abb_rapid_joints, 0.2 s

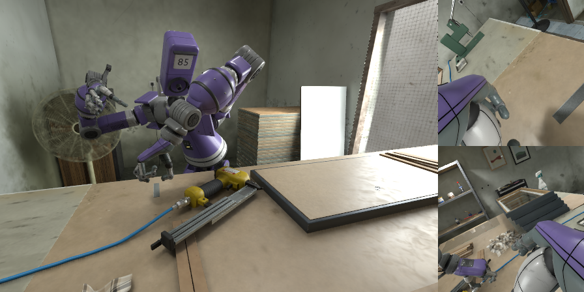R joints 102 41 -23 129 -95 78 -95, 430 -23 282, -15 83 -54, 98 20 4, 96, tips 15 -12 123, 21 106 124, 4 106 125, -13 107 122. L joints 12 139 7 113 -26 25 128, 509 242 75, 8 11 -99, -59 80 5, 19, tips 17 -23 107, 17 -70 108, 6 -44 74, -10 -40 66. Torso joints 296. Camera 904 673 359, -84 -46 -29, -48 88 0
T_ROB_R: MoveAbsJ [101.8,41.2,-23.3,128.5,-94.6,77.6,-95.1], vmax, fine, tool0;
T_ROB_R: g_MoveTo 96.0;
T_ROB_R: Set_thumb [14.9,-12.0,123.1];
T_ROB_R: Set_index [21.1,105.6,124.2];
T_ROB_R: Set_middle [3.9,106.3,125.3];
T_ROB_R: Set_ring [-12.6,106.7,121.6];
T_ROB_L: MoveAbsJ [11.8,138.9,7.4,113.0,-25.9,24.9,128.1], vmax, fine, tool0;
T_ROB_L: g_MoveTo 19.4;
T_ROB_L: Set_thumb [16.5,-22.6,106.6];
T_ROB_L: Set_index [16.8,-70.1,107.7];
T_ROB_L: Set_middle [6.3,-43.7,73.7];
T_ROB_L: Set_ring [-9.8,-40.4,65.7];
Set_torso [295.8];

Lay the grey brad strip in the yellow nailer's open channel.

T_ROB_L: MoveAbsJ [13.7,140.8,5.9,122.4,-26.4,16.6,138.3], vmax, fine, tool0;
T_ROB_L: g_MoveTo 13.6;
T_ROB_L: Set_thumb [17.0,-28.0,105.0];
T_ROB_L: Set_index [17.8,-64.2,105.7];
T_ROB_L: Set_middle [6.3,-43.2,72.3];
T_ROB_L: Set_ring [-9.8,-40.4,64.2];
